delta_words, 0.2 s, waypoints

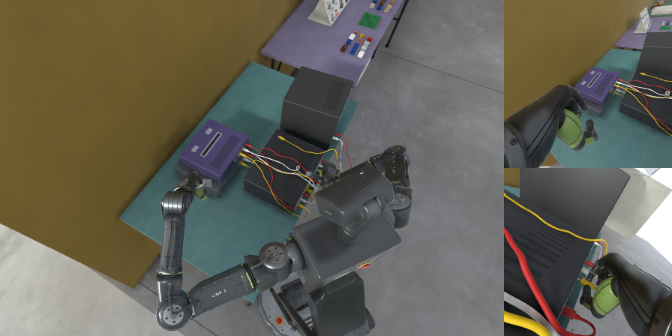R 350 1337 768, -10 94 33, 44 -26 86, 1, tips 18 35 107, 19 56 109, 7 46 63, -10 43 55, -22 42 51. L -172 973 491, 39 91 16, 38 0 -92, 11, tips 18 -29 106, 17 -65 107, 6 -43 74, -10 -40 66, -21 -39 60. Base. Camera 1391, 0 86 51, 100 0 0

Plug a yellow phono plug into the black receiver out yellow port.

R left 5 away 3 cw 1 close 1t502518489i504483488m500500499r500500500l500500500 L near 1 open 1t500500500i500500500m500500500r500500499l500500500 B500500500
